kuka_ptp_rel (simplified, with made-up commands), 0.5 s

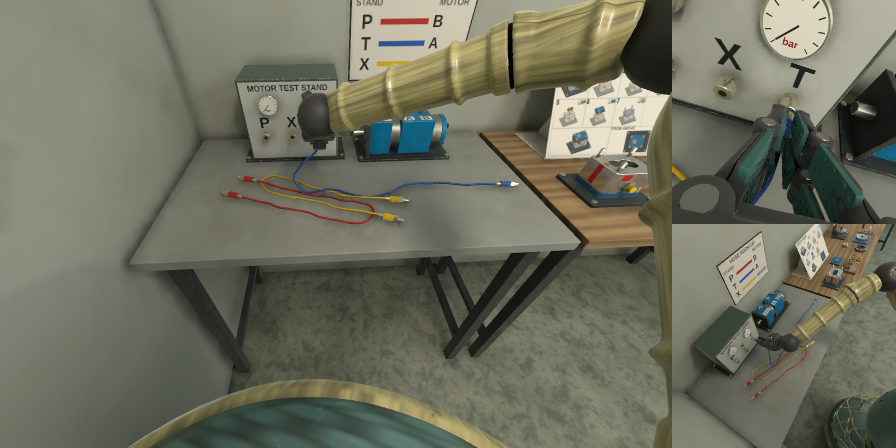R joints 122 4 63 97 58 51 95, 808 277 969, 76 30 -57, 36 -93 0, 9. Torso joints 470. Camera 126 22 1323, 69 21 -69, 29 -96 0

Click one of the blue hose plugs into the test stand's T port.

PTP_REL {A1 -0.55, A2 -0.67, A3 -0.19, A4 -1.92, A5 0.54, A6 -0.75, A7 -1.09}
GRIP(0.4)
